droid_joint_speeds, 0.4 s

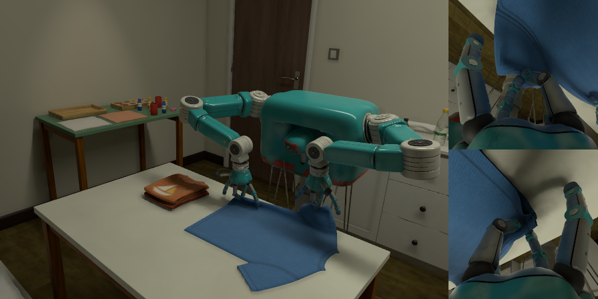R joints 85 44 -89 119 86 -74 -93, 343 -117 25, -7 0 -100, -99 -9 7, 0, tips 0 -8 123, 76 0 121, 0 6 125, -76 0 122. L joints 83 56 -80 136 -87 80 97, 275 166 77, -15 0 -99, 99 3 -15, 0, tips 0 6 124, 75 0 122, 0 -7 123, -82 0 119. Torso joints 372. Base. Camera 1326 646 655, -71 -62 -33, -66 75 3

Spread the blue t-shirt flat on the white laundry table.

[0.01, -0.01, 0.04, -0.14, 0.16, -0.04, -0.15, 1.00, 0.000, 0.000, 0.000, 0.000, 0.000, 0.000, 0.000, 0.000, 0.000, 0.000, 0.000, 0.000, 0.05, 0.04, 0.08, -0.26, 0.23, 0.08, -0.29, 1.00, 0.000, 0.000, 0.000, 0.000, 0.000, 0.000, 0.000, 0.000, 0.000, 0.000, 0.000, 0.000, 0.000, 0.000, 0.000, 0.000]
